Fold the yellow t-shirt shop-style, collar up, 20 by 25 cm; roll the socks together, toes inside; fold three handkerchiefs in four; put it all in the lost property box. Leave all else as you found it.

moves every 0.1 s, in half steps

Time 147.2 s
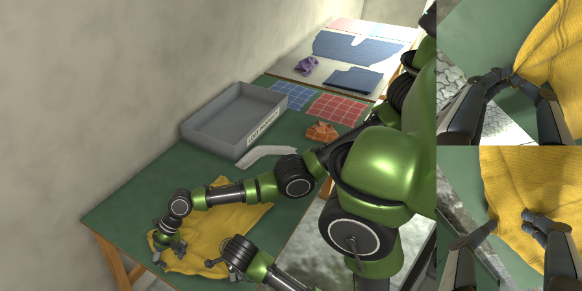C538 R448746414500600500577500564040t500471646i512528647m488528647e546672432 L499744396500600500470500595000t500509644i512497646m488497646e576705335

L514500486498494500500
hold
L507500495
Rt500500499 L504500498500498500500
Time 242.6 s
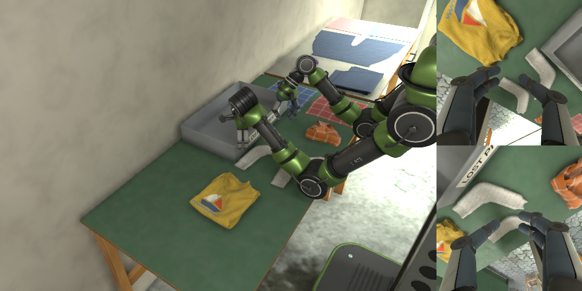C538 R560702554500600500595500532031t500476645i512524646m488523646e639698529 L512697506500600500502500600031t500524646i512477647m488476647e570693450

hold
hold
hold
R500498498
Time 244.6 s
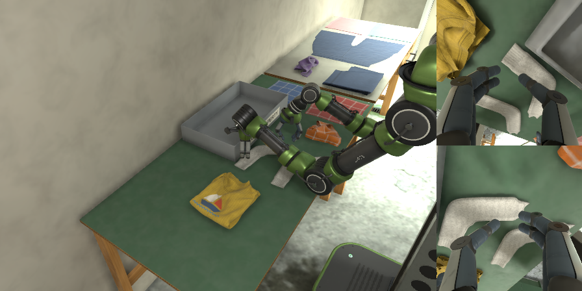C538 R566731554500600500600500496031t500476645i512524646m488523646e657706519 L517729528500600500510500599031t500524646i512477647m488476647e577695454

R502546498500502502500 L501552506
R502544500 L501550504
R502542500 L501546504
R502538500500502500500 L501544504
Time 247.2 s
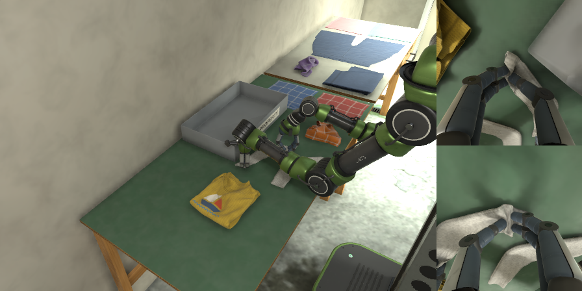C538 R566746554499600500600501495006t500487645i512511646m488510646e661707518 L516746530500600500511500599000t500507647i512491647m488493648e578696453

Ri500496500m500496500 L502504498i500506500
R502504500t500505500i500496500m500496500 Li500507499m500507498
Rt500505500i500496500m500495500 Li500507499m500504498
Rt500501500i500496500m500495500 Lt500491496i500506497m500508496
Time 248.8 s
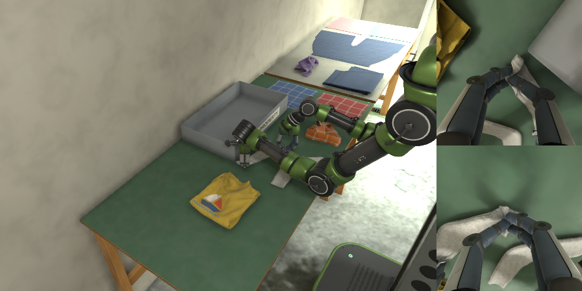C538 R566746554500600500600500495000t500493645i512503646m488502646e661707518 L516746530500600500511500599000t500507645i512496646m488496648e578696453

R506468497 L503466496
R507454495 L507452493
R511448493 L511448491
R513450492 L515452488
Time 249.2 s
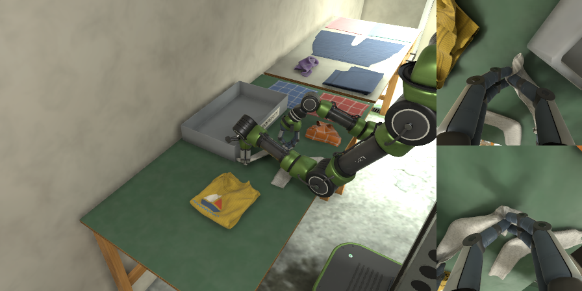C538 R567739553500600500600500495000t500493645i512503646m488502646e661707518 L517739529500600500510500599000t500507645i512496646m488496648e578696453

R515454490 L516456486
R519460488 L522458483
R522462485500496500500 L527462478500498500500
R530464480 L537462473500496500500
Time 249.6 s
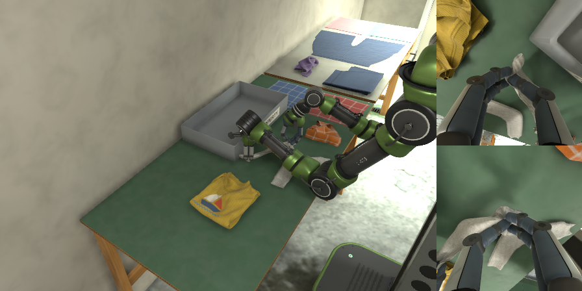C538 R570733551500600500600500496000t500493645i512503646m488502646e661707517 L521733526500600500510500599000t500507645i512496646m488496648e580697451

R535464477500494500500 L544464468
R541466473500494500500 L552466463500496500500
R543470470500494500500 L555470459498496500500
R545478470500494498500 L555478459498494500500
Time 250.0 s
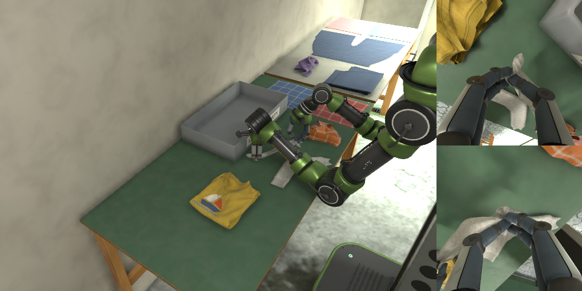C538 R576728547500600500600500499000t500493645i512503646m488502646e665708515 L529727520500600500508500600000t500507645i512496646m488496648e585701447

R543484470500494498500 L551484461
R541492471500494498500 L548492464500494500500
R539496473500494500500 L546496466500494500500
R539502473500494500500 L544502468500494498500
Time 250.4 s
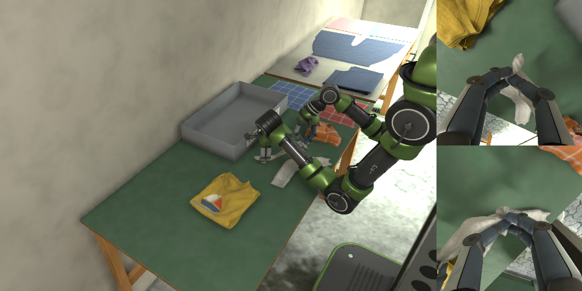C538 R582726543500600500600500502000t500493645i512503646m488502646e671708513 L535726515499600500505500600000t500507645i512496646m488496648e592704442

R541504473 L545504470500494498500
R541508473500496500500 L543508470500494500500
R539510473500496500500 L543512470500494500500
R539516473500494500500 L541516471500494500500
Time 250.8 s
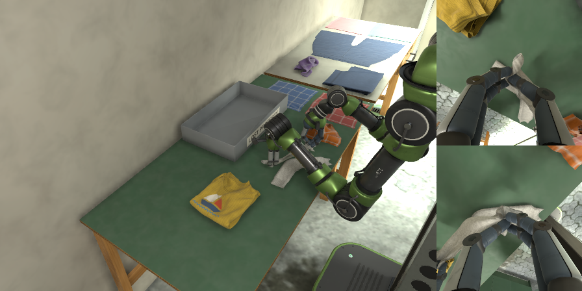C538 R589728538500600500600500505000t500493645i512503646m488502646e678709510 L543727510500600500501500600000t500507645i512496646m488496648e598706436

R537518475 L537518473500494500500
R526514483 L526514481
R515508490
hold
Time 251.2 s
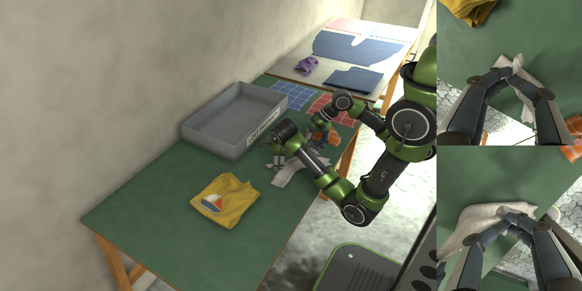C538 R593730535500600500600500506000t500493645i512503645m488502646e684708508 L547730507500600500499500600000t500507645i512496646m488496648e602707432

hold
hold
R502500498 L504500498
R507508495 L509508493
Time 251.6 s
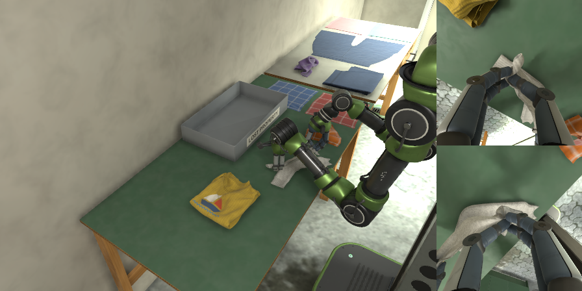C538 R593730535500600500600500506000t500493645i512503646m488502646e684708508 L547730507500600500499500600000t500507645i512496646m488496648e602707432

R513520490 L515518488
R517528488 L516526486
R518530486 L518530484
R517530488 L516530486
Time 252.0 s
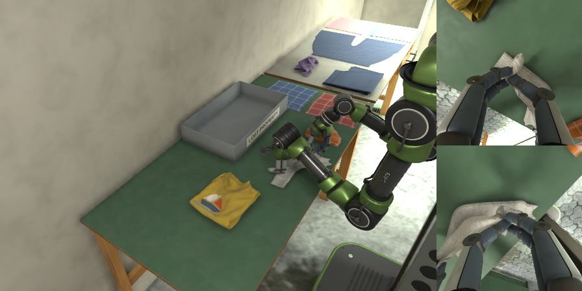C538 R594734534500600500600500506000t500493645i512503645m488502646e688708506 L549733505500600500499500600000t500507645i512496646m488496648e605708429

R515528488 L515528488
R511528491 L513528490
R511526493 L511526491
R509524493 L509524491
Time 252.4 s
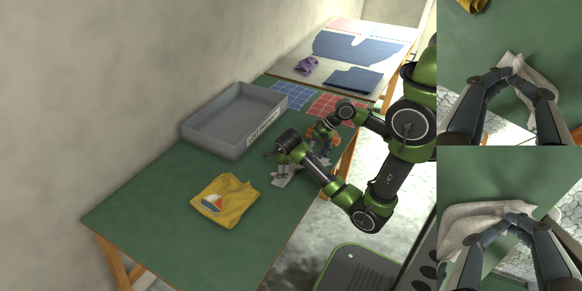C538 R596738532500600500600500506000t500493645i512503645m488502646e691708505 L551738503500600500499500600000t500507645i512496646m488496648e608708426

R511522493 L509522491
R509522493 L507522493
R507522495 L507522493
R505520495 L505520495
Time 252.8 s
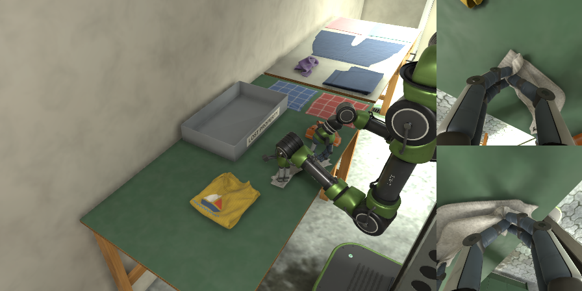C538 R598743531500600500600500506000t500493645i512503645m488502646e694707504 L552742502500600500499500600000t500507645i512496646m488496648e610709424

R506518497 L505518495
R504512498 L504512498
hold
hold
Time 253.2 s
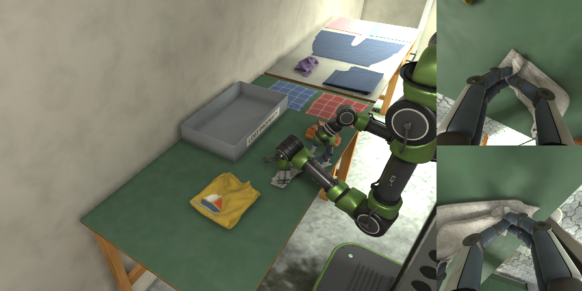C538 R598745531500600500600500506000t500493645i512503645m488502646e695707504 L553744502500600500499500600000t500507645i512496646m488496648e611709423

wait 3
R502502500t500524485i500483490m500481489 L502502498t500474484i500518489m500522487
R502504500t500508494i500499497m500498496 L502504500t500491493i500503496m500506494
Rt500488500i500517501m500516500 Lt500511499i500485500m500486498
Rt500480501i500517501m500519500 L500502500t500519501i500479501m500480500
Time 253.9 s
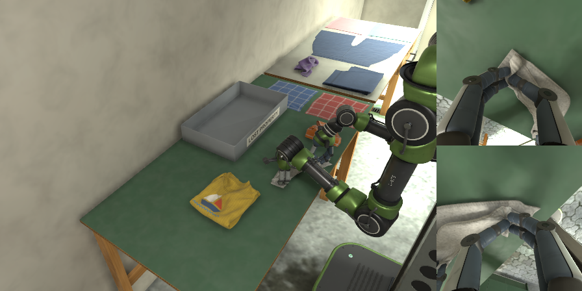C538 R598745531500600500600500506002t500489643i512509645m488508645e695707504 L553745502500600500499500600002t500510643i512490645m488491645e611709423

Rt500477502i500524501m500525501 Lt500522502i500478502m500478501
Rt500487501i500514501m500515501 Lt500514502i500487501m500487501
Ri500508501m500507501 Lt500505500i500496500m500495500
Rt500499501
Ri500499500 Lt500499500
Rt500504499i500496499m500497499 Lm500501500
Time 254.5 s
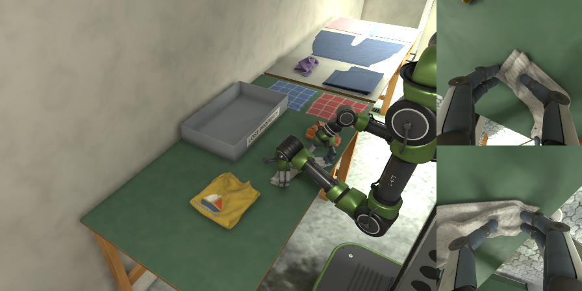C538 R598745531500600500600500506036t500472646i512526647m488526647e695707504 L552745502500600500499500600035t500527645i512475647m488474647e611709423

Rt500508498i500494499m500494499
Rt500506498i500496499m500496499
Rt500502500i500498500m500498500
Ri500499500m500499500 L502498498
R502490500 L502490498
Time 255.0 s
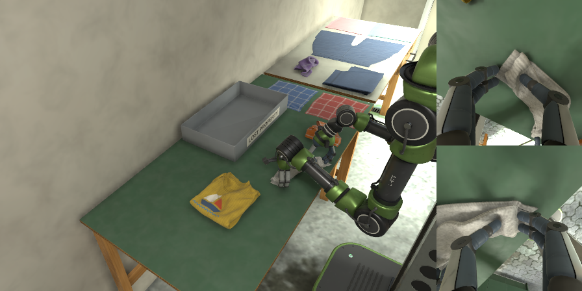C538 R598745531500600500600500506027t500478644i512521646m488522646e695707504 L552745502500600500499500600035t500526646i512475647m488475647e611709423

R502478500500498500500t500499501m500500501 L500480498
R500460502 L498462498
R501446504 L496448499
R501438506500498500500t500496500i500505501m500504500 L494438499
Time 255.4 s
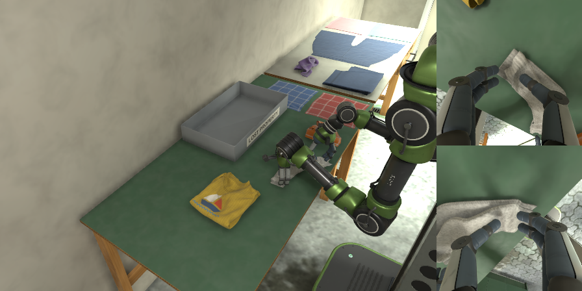C538 R598740532500600500600500507028t500477645i512521646m488522647e694707504 L552741502500600500499500600035t500526646i512475647m488475647e610709424

R503438508 L494434501
R501442510500496500500t500497500 L492436503
R502448514500494500500 L493440507
R503454522500494500500 L491444509
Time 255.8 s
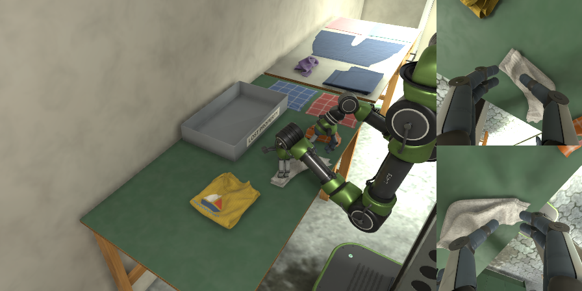C538 R598731533500600500600500509035t500473645i512525647m488525647e690708505 L551730502500600500499500600035t500526646i512475647m488475647e606708427

R502458528500494500500 L490444513
R501460536500494500500 L488446518
R499460540500494500500 L487444522
R500462546500494500500 L485446524
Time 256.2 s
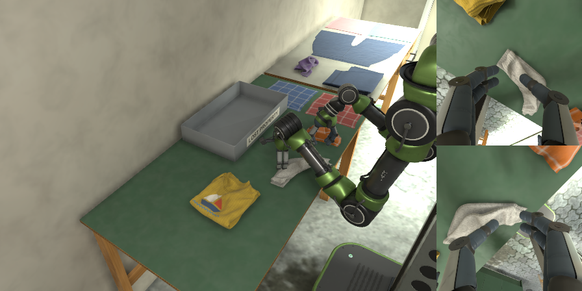C538 R598724539500600500599500512035t500473645i512526647m488526647e684708507 L549722505500600500499500600035t500526646i512475647m488475647e601707433

R500466546500494500500 L485448524
R501476536 L490462517
hold
L500492502
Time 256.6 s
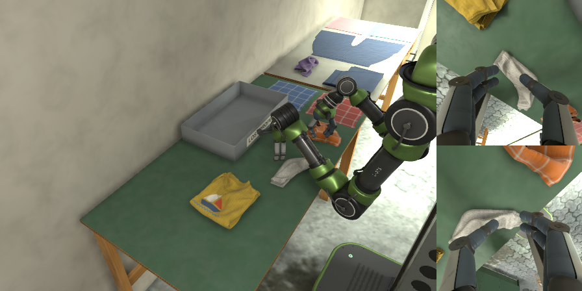C538 R598720545500600499599500515035t500473645i512526647m488526647e679709509 L547715508500600500499500600035t500526646i512475647m488475647e597706438

hold
hold
hold
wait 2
R500500498
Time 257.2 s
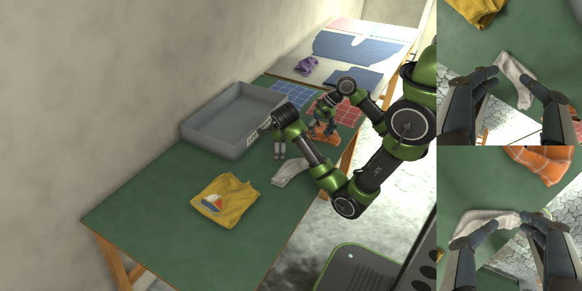C538 R598720545500600500599500515035t500473645i512526647m488526647e679709509 L547715508500600500499500600035t500526646i512475647m488475647e597706438

L500500498
hold
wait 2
R514510480501502506500t500495500i500505500m500504500
R524520465499504510500t500493500i500507500m500507500
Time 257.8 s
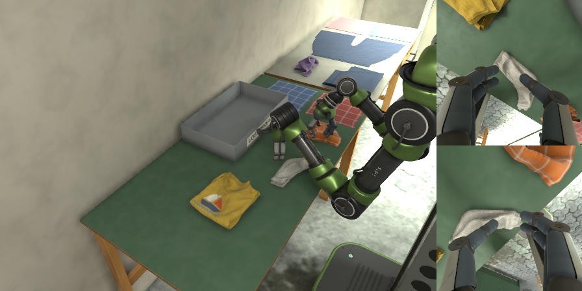C538 R598721544499600500599501515039t500471645i512528647m488527647e679709509 L546715508500600500499500600035t500526646i512475647m488475647e597706438

R534530451498504514500i500507500
R534532451498506516500
R532534453498506518500m500502500
R527534458498506518500
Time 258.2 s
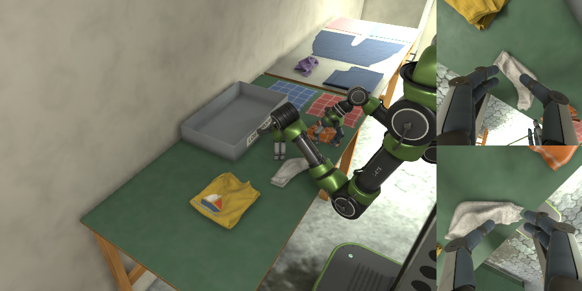C538 R603726536490599499599510511049t500467645i512533647m488532647e694707501 L546715508500600500499500600035t500526646i512475647m488475647e597706438

R523534463498506518500
R518534469498506518500
R515536476498506518500
R510536483498506516500
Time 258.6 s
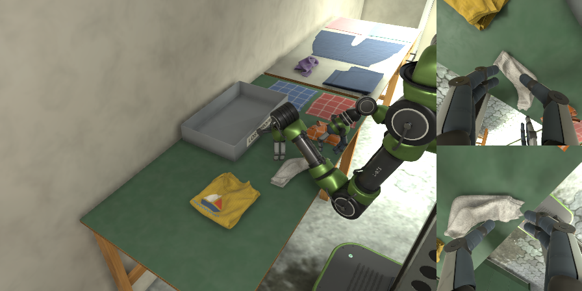C538 R606731532481598499598519509049t500466645i512533647m488533647e707703494 L546715508500600500499500600035t500526646i512475647m488475647e597706438

R504538487
R501538490499502506500
R497538492
R496538497
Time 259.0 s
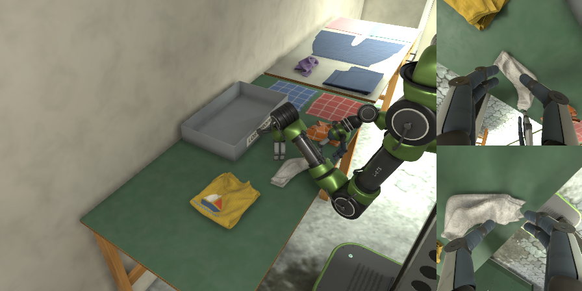C538 R606738530476597498597524507049t500466645i512533647m488533647e711701492 L546715508500600500499500600035t500526646i512475647m488475647e597706438

R494538499
R492536501
R494526501
hold
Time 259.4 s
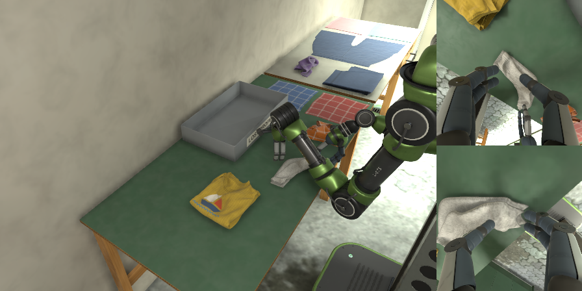C538 R604744530476597498597524507049t500466645i512533647m488533647e711701493 L546715508500600500499500600035t500526646i512475647m488475647e597706438

hold
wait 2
R500500498500502502500t500505500i500495500m500495500
R498500498501502504500
R496500499499500506500i500495500m500495500
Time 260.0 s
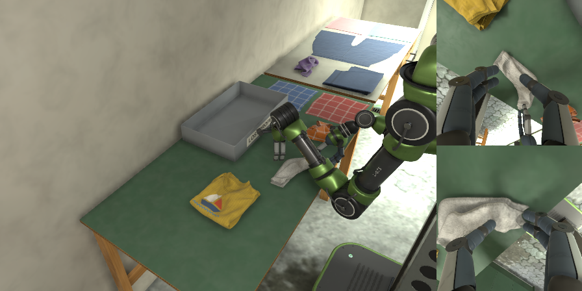C538 R604744530475597498597525506043t500470645i512530647m488530647e711701493 L546715508500600500499500600035t500526646i512475647m488475647e597706438

R496500499499500506500t500504500i500495500m500495500
R494500499499500506500t500504500i500495500m500495500
R494500499501500506500t500504500i500495500m500495500
R496502499501500506500t500504500i500495500m500495500
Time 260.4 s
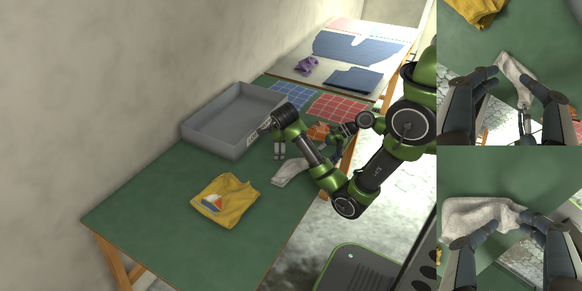C538 R603744530472596498596528506033t500474645i512525647m488524647e712701492 L546715508500600500499500600035t500526646i512475647m488475647e597706438

R496502499501500506500t500504500i500495500m500495500
R496502499499500508500t500504500i500495500m500495500
R494502499t500504500i500495500m500495500
R496502499499500506500t500504500i500495500m500495500
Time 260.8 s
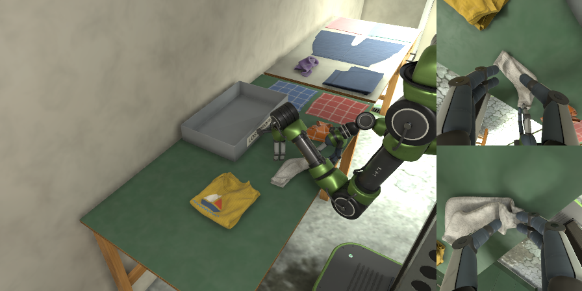C538 R602745530468595498595532506023t500479645i512519647m488519647e712700491 L546715508500600500499500600035t500526646i512475647m488475647e597706438

R494500499501500506500t500504500i500494500m500495500
R496500499501500506500t500504500i500494500m500495500
R496502499501500508500t500504500i500494500m500495500
R494502499499500508500t500504500i500494500m500495500
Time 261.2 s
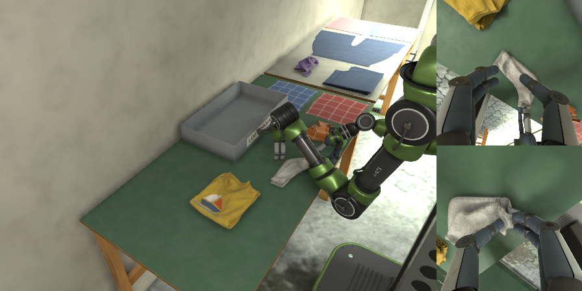C538 R601745530465594498594535506013t500483645i512513647m488513647e712700491 L546715508500600500499500600035t500526646i512475647m488475647e597706438

R494502499t500504500i500494500m500495500
Rt500504501i500494500m500495500
R498500498500500502500t500504501i500494500m500495500
Rt500505500i500494499m500495500
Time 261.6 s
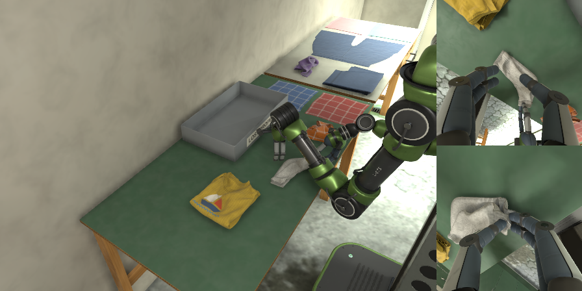C538 R600745530463593497593537506003t500487646i512507647m488508647e712700491 L546715508500600500499500600035t500526646i512475647m488475647e597706438

Rt500506499i500493499m500494499
Rt500507499m500494499
Rt500503499i500497499m500496500
Rt500507497i500494497m500496498
Rt500512494i500490495m500492496
R500496498499500496500t500515493i500488494m500490495 L493496491
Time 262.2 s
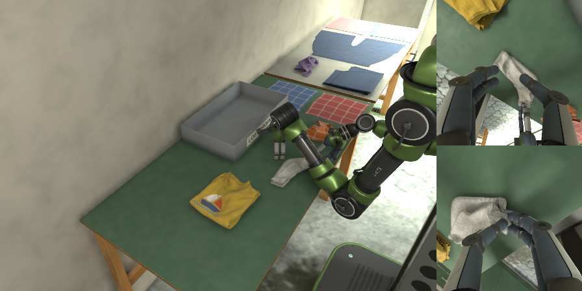C538 R600745530463593498593538506000t500490646i512505648m488504647e713700491 L546715508500600500499500600035t500526646i512475647m488475647e597706438

R500488498500500488500t500514494i500488495 L475490479
R498480498501500480500 L457484465
R498476500503500475500 L446482459
R496476501503500473500 L446482455
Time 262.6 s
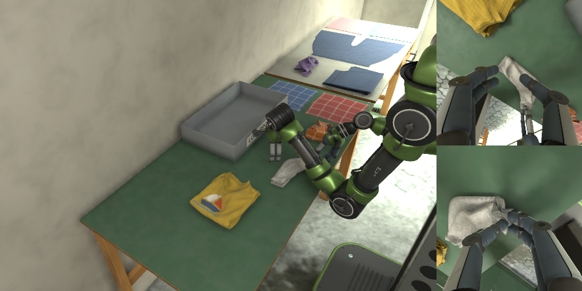C538 R600743530471596498595529506000t500490646i512505648m488504647e710702494 L541713504500600500499500600035t500526646i512475647m488475647e594705438

R498478500503500473500 L446482455
R498480498503500473500 L446480455
R496480499503500473500 L446482455
R494484497502500471500 L446482455
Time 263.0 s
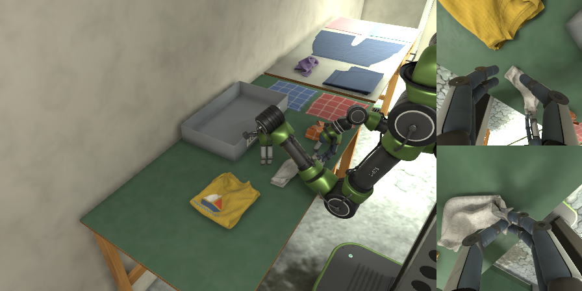C538 R599740530485599499599515507000t500490646i512505648m488504647e703705500 L532710497500600500499500600035t500526646i512475647m488475647e589704438

R490486497502500467500 L444482455
R492490497502500469500 L455484464
R494492499 L471490476
R498496500501500490500 L489494489
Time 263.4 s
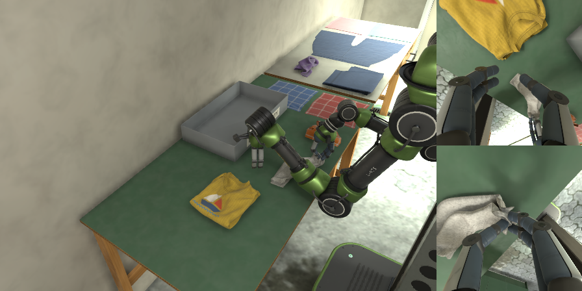C538 R598738530501600500600499507000t500490646i512506648m488504647e693707505 L523708491500600500499500600035t500526646i512475647m488475647e584703438

hold
hold
hold
hold
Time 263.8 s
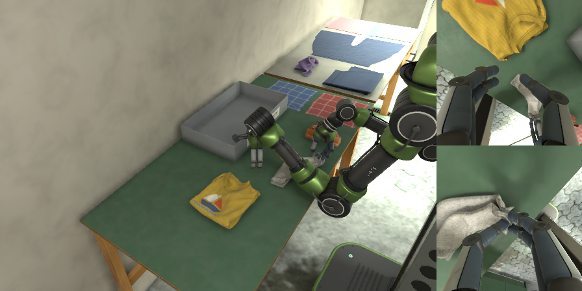C538 R598738530503600500600497507000t500490646i512506648m488504647e692707505 L523708491500600500499500600035t500526646i512475647m488475647e584703438

hold
R494496497500500488500 L484494486
R486494498503500473500 L466488472
R475492497503500463500 L450482460
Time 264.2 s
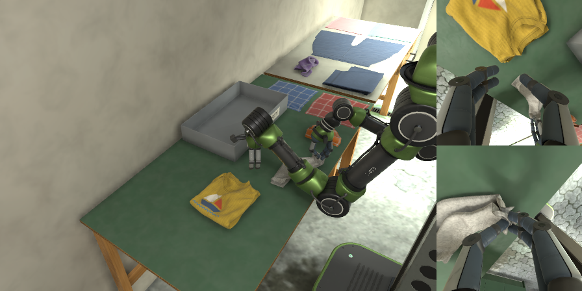C538 R597738530511599501599489507000t500491646i512506648m488504647e689708507 L520707489500600500499500600035t500526646i512475647m488475647e583702438

R471492498503500459500 L444482455
R471494496503500457500 L444482455
R473496495503500457500 L446480455
R477498497503500461500 L448480454
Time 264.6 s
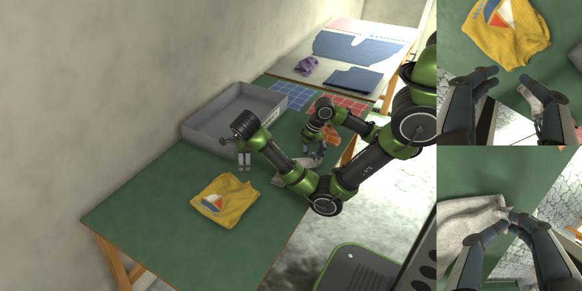C538 R593737529534594502594466507000t500491646i512506648m488504647e672708511 L511704482500600500499500600035t500526646i512475647m488475647e576700437

R477500497503500463500 L450482458
R480502499504500465500 L464488468
R480506499504500465500
R482510498504500467500
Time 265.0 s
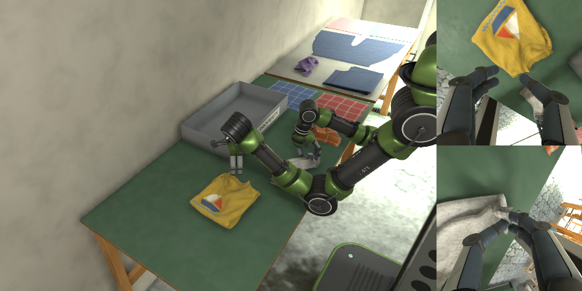C538 R589738529552585503585448506000t500491646i512506648m488504647e658706514 L505703477500600500499500600035t500526646i512475647m488475647e571698436

R482512498502500467500
R484516498502500467500
R484516498502500469500
R490512499503500477500
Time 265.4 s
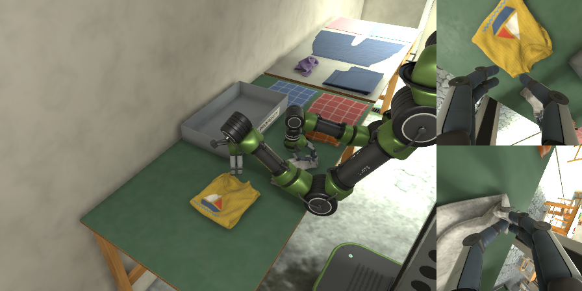C538 R587740529567574504574433505000t500491646i512506648m488505647e648703515 L505702477500600500499500600035t500526646i512475647m488475647e571698436

hold
hold
hold
hold
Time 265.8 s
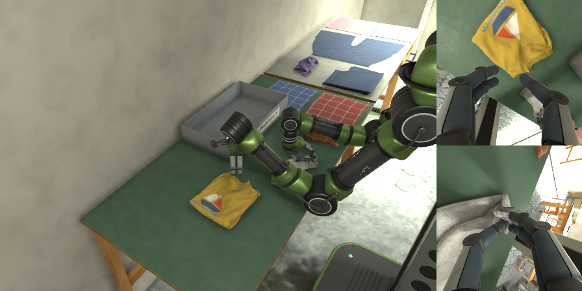C538 R586740529569572505572431504000t500491646i512506648m488505647e645702515 L505702477500600500499500600035t500526646i512475647m488475647e571698436

hold
hold
R502500502 L502498502
hold
L504496501
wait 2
R498500500499500504500
R492502499499500508500
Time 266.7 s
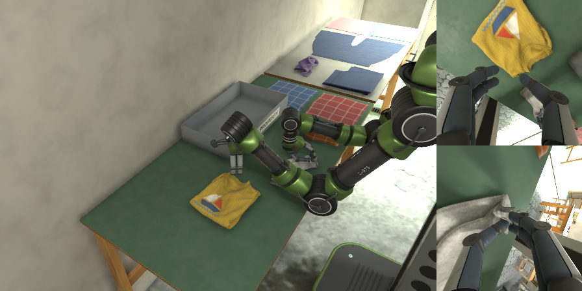C538 R586741529569572505572431505000t500491646i512506648m488505647e645702515 L505702477500600500499500600035t500526646i512475647m488475647e571698436

R488504500499500510500
R488504500500500512500
R488504500498500512500
R490502499498500512500
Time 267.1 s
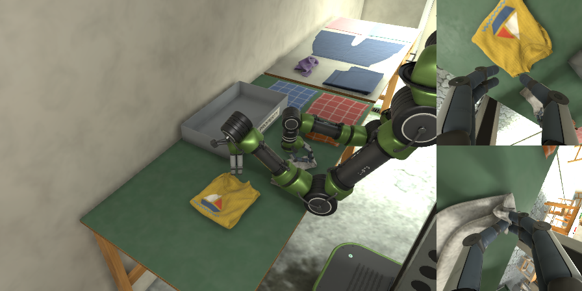C538 R584741529564576504576435505000t500491646i512506648m488505647e645703515 L505702477500600500499500600035t500526646i512475647m488475647e571697436

R494502499
hold
R500500500500500502500
hold
hold
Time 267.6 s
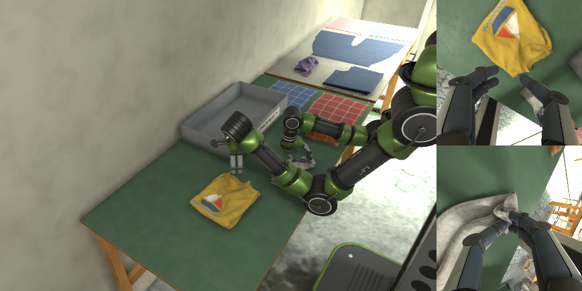C538 R582742529561579504579438505000t500491646i512506648m488505647e646703515 L505702477500600500499500600035t500526646i512475647m488475647e571697436

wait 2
R500500500500500514500t500509496i500491496m500494497
R496500499498500531500t500493500i500507499m500510500
R492500499497500543500t500476500i500521499m500522500
R490498499496500547500t500472500i500527499m500528500
